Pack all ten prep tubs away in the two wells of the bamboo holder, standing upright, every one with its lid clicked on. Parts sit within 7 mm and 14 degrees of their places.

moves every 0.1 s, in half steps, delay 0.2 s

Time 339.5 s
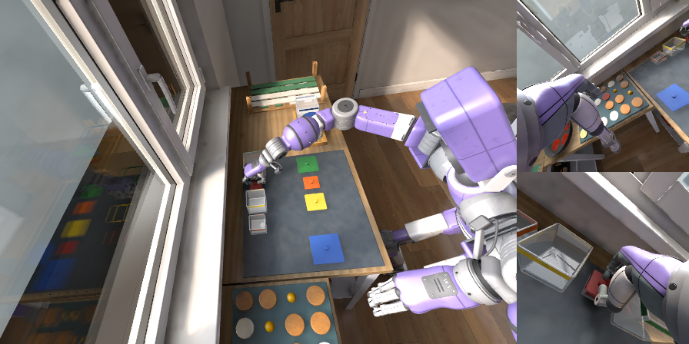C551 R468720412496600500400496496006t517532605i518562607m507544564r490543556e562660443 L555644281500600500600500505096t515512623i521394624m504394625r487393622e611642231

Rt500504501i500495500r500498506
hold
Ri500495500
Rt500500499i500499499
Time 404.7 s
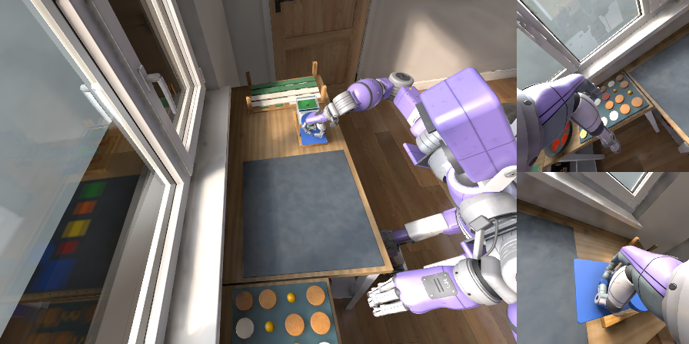C551 R535694461497600501416497554004t518533606i518560608m506544563r490543556e625663479 L555644281500600500600500505096t515512623i521394624m504394625r487393622e611642231

R503486625
R503488625
R503492625
R501494624
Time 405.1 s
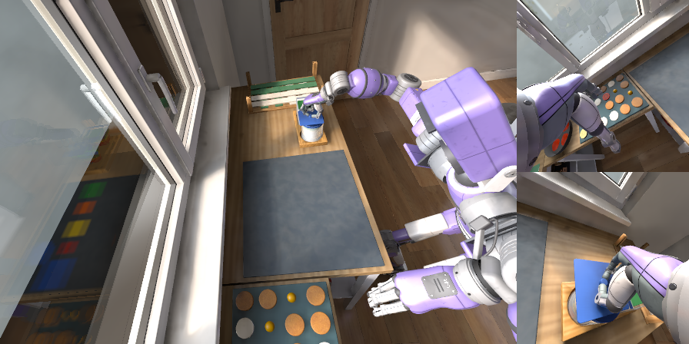C551 R536691487497600501416497554004t518533606i518560608m506544563r490543556e630665479 L555644281500600500600500505096t515512623i521394624m504394625r487393622e611642231

R500498616502502500500
R501502602
R501504580
R499506557
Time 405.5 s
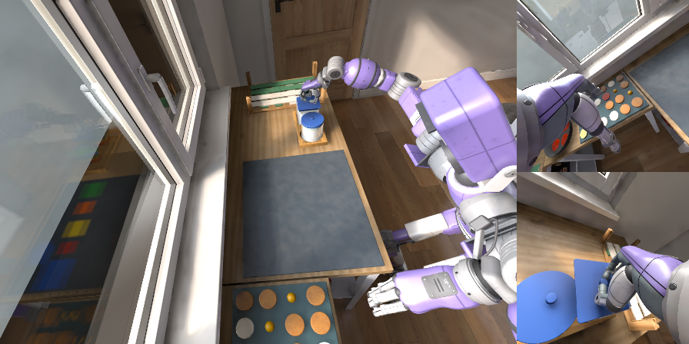C551 R536691512497600501416497555004t518533606i518560608m506544563r490543556e628663479 L555644281500600500600500505096t515512623i521394624m504394625r487393622e611642231

R498506530
R499504514
hold
hold
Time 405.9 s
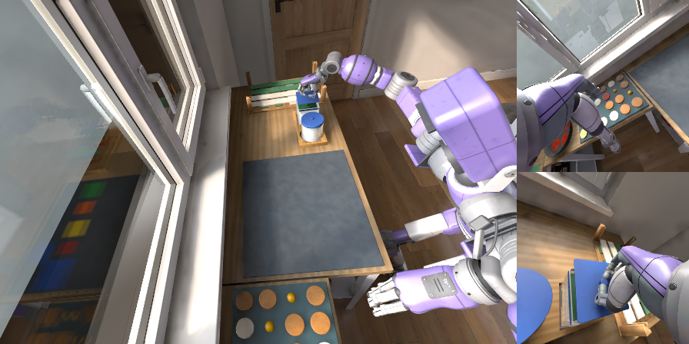C551 R536692520497600502416497555004t518533606i518560608m506544563r490543556e625662479 L555644281500600500600500505096t515512623i521394624m504394625r487393622e611642231

hold
R500508500500498500500
R500516500500496500500
R500522500500496500500
R500522498
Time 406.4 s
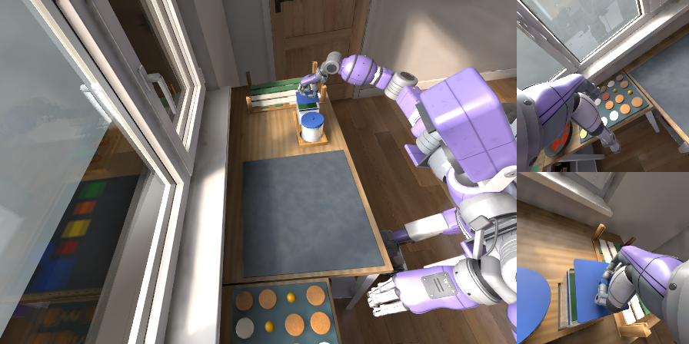C551 R536692521497600502416496554004t518533606i518560608m506544563r490543556e625662479 L555644281500600500600500505096t515512623i521394624m504394625r487393622e611642231

R500520498
R500516500
R500514500
R500510500
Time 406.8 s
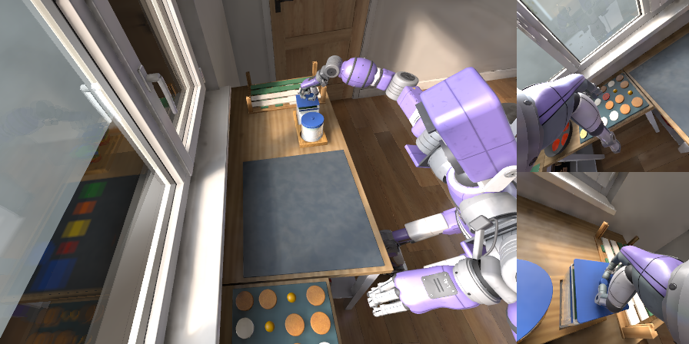C551 R536697521497600502415496553004t518533606i518560608m506544563r490543556e627662479 L555644281500600500600500505096t515512623i521394624m504394625r487393622e611642231

R500508500
R500508500
R500512500
R500518500
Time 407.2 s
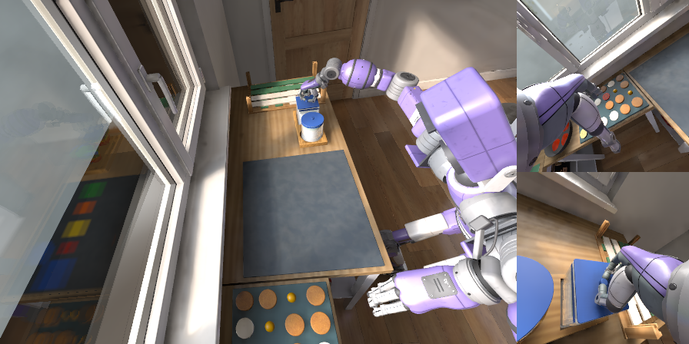C551 R536699521497600502415496553004t518533606i518559608m506544563r490543556e627663479 L555644280500600500600500505096t515512623i521394624m504394625r487393622e611642231

R500526500t499504499i501493497m500501500
R500532500e502508498
R500534500t500505499i501493498e500508498
R500536500e500508498
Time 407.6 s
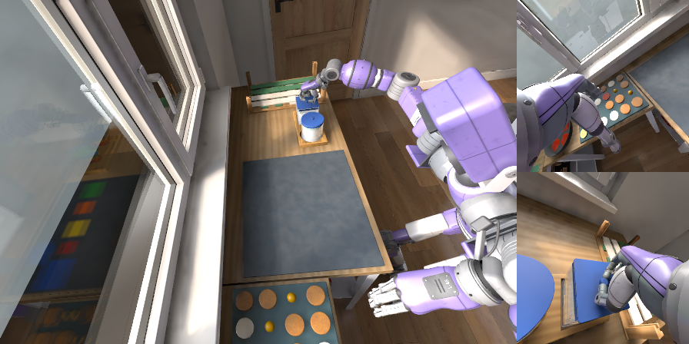C551 R536700520495600502415495553004t518534605i518560607m506545563r490543556e627663479 L555644280500600500600500505096t515512623i521394624m504394625r487393622e611642232

R500536502499498496500
hold
hold
hold
